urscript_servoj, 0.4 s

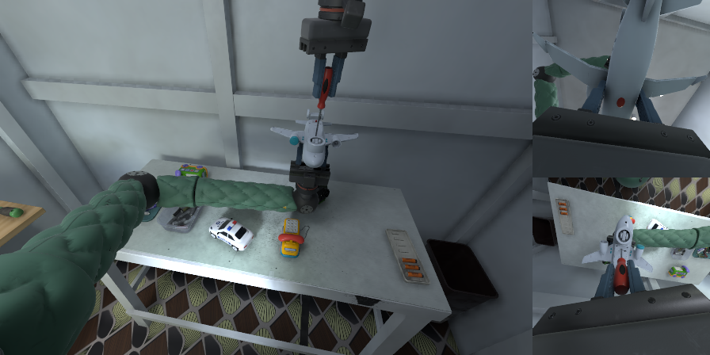R joints 140 30 -116 113 129 -77 47, 622 -30 539, 3 1 -100, -38 93 -1, 22. L joints 66 27 -92 106 -115 -97 99, 650 -28 394, -1 0 100, 0 100 0, 51. Torso joints 665. Base. Head 9 39. Camera 148 13 685, 76 13 -64, 16 -99 0
servoj([2.4474, 0.5157, -2.0228, 1.9644, 2.2484, -1.3502, 0.8165]) # right
rq_move(205) # right
servoj([1.1589, 0.4694, -1.6093, 1.8432, -2.0021, -1.6885, 1.7346]) # left
rq_move(136) # left
set_torso([0.665])
set_base([0.000, 0.000, 0.0000])
set_head([0.1645, 0.6808])

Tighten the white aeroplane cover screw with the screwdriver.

servoj([2.5988, 0.4278, -2.2140, 1.9641, 2.3871, -1.2173, 1.6505]) # right
rq_move(255) # right
servoj([1.1608, 0.4702, -1.6065, 1.8477, -1.9951, -1.6836, 1.7327]) # left
rq_move(159) # left
set_base([0.000, 0.000, 0.0002])
